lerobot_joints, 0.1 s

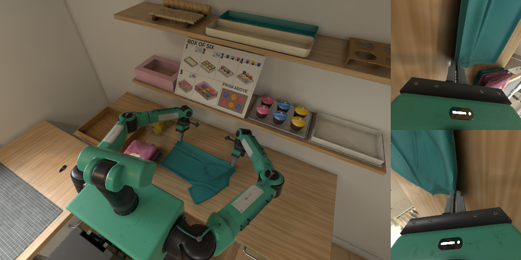R joints 82 25 -101 62 107 -97 -54, 639 -199 38, -47 0 -88, 88 0 -47, 5. L joints 78 24 -91 60 99 -101 -53, 645 195 38, -46 -1 -89, -89 0 46, 3. Torso joints 677. Base. Camera -44 -307 1091, 58 32 -75, 49 -87 0
{"right_j1.pos": 82.4, "right_j2.pos": 25.0, "right_j3.pos": -100.6, "right_j4.pos": 62.1, "right_j5.pos": 106.9, "right_j6.pos": -96.8, "right_j7.pos": -53.6, "right_grip.pos": 4, "left_j1.pos": 77.6, "left_j2.pos": 24.3, "left_j3.pos": -90.6, "left_j4.pos": 60.3, "left_j5.pos": 99.5, "left_j6.pos": -101.3, "left_j7.pos": -53.3, "left_grip.pos": 3, "t1.pos": 676.6, "forward.pos": 0.0, "left.pos": 0.0, "turn_left.pos": 0.0}

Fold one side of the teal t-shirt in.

{"right_j1.pos": 82.1, "right_j2.pos": 23.8, "right_j3.pos": -100.4, "right_j4.pos": 59.3, "right_j5.pos": 106.7, "right_j6.pos": -97.3, "right_j7.pos": -55.2, "right_grip.pos": 6, "left_j1.pos": 77.6, "left_j2.pos": 22.3, "left_j3.pos": -90.6, "left_j4.pos": 56.1, "left_j5.pos": 99.0, "left_j6.pos": -101.8, "left_j7.pos": -55.5, "left_grip.pos": 1, "t1.pos": 676.6, "forward.pos": 0.0, "left.pos": -0.1, "turn_left.pos": 0.0}
